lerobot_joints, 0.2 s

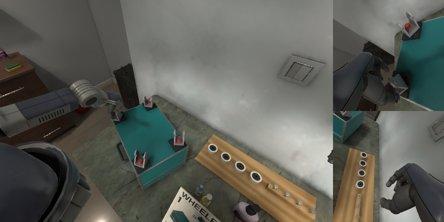R joints 83 72 -63 95 96 -88 -36, 431 -369 340, 0 0 -100, 71 70 0, 17, tips 15 25 125, 15 69 126, 6 43 75, -10 40 66, -22 39 60. L joints 88 87 -102 104 59 -48 32, 461 421 229, -1 11 -99, -100 -9 0, 37, tips 15 -11 125, 15 -82 126, 6 -43 74, -10 -40 66, -21 -39 59. Torso joints 634. Base. Camera 107 29 745, 63 24 -74, 36 -93 0
{"right_j1.pos": 83.0, "right_j2.pos": 72.0, "right_j3.pos": -62.5, "right_j4.pos": 94.9, "right_j5.pos": 95.9, "right_j6.pos": -88.1, "right_j7.pos": -36.2, "right_grip.pos": 17, "right_thumb_x.pos": 14.9, "right_thumb_y.pos": 24.6, "right_thumb_z.pos": 124.5, "right_index_x.pos": 15.3, "right_index_y.pos": 69.1, "right_index_z.pos": 125.7, "right_middle_x.pos": 6.1, "right_middle_y.pos": 43.3, "right_middle_z.pos": 74.7, "right_ring_x.pos": -9.9, "right_ring_y.pos": 40.3, "right_ring_z.pos": 66.3, "right_little_x.pos": -21.6, "right_little_y.pos": 39.1, "right_little_z.pos": 59.9, "left_j1.pos": 87.9, "left_j2.pos": 86.8, "left_j3.pos": -102.2, "left_j4.pos": 104.5, "left_j5.pos": 58.9, "left_j6.pos": -48.4, "left_j7.pos": 32.0, "left_grip.pos": 39, "left_thumb_x.pos": 14.8, "left_thumb_y.pos": -10.7, "left_thumb_z.pos": 124.9, "left_index_x.pos": 14.7, "left_index_y.pos": -82.3, "left_index_z.pos": 125.5, "left_middle_x.pos": 5.8, "left_middle_y.pos": -43.4, "left_middle_z.pos": 74.3, "left_ring_x.pos": -10.3, "left_ring_y.pos": -40.1, "left_ring_z.pos": 65.7, "left_little_x.pos": -21.1, "left_little_y.pos": -38.7, "left_little_z.pos": 59.5, "t1.pos": 634.4, "forward.pos": 0.0, "left.pos": 0.0, "turn_left.pos": 0.0}

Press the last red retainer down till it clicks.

{"right_j1.pos": 83.0, "right_j2.pos": 72.0, "right_j3.pos": -62.6, "right_j4.pos": 94.9, "right_j5.pos": 95.9, "right_j6.pos": -88.1, "right_j7.pos": -36.2, "right_grip.pos": 18, "right_thumb_x.pos": 15.4, "right_thumb_y.pos": 24.7, "right_thumb_z.pos": 124.3, "right_index_x.pos": 15.0, "right_index_y.pos": 69.5, "right_index_z.pos": 125.7, "right_middle_x.pos": 6.0, "right_middle_y.pos": 43.2, "right_middle_z.pos": 74.9, "right_ring_x.pos": -10.0, "right_ring_y.pos": 41.0, "right_ring_z.pos": 66.2, "right_little_x.pos": -21.1, "right_little_y.pos": 38.9, "right_little_z.pos": 60.4, "left_j1.pos": 87.1, "left_j2.pos": 88.4, "left_j3.pos": -100.6, "left_j4.pos": 103.2, "left_j5.pos": 63.3, "left_j6.pos": -49.4, "left_j7.pos": 29.9, "left_grip.pos": 39, "left_thumb_x.pos": 14.8, "left_thumb_y.pos": -10.4, "left_thumb_z.pos": 124.7, "left_index_x.pos": 14.5, "left_index_y.pos": -82.0, "left_index_z.pos": 125.2, "left_middle_x.pos": 5.8, "left_middle_y.pos": -43.5, "left_middle_z.pos": 73.8, "left_ring_x.pos": -10.4, "left_ring_y.pos": -40.4, "left_ring_z.pos": 65.7, "left_little_x.pos": -20.6, "left_little_y.pos": -38.6, "left_little_z.pos": 59.5, "t1.pos": 634.4, "forward.pos": 0.0, "left.pos": 0.0, "turn_left.pos": 0.0}
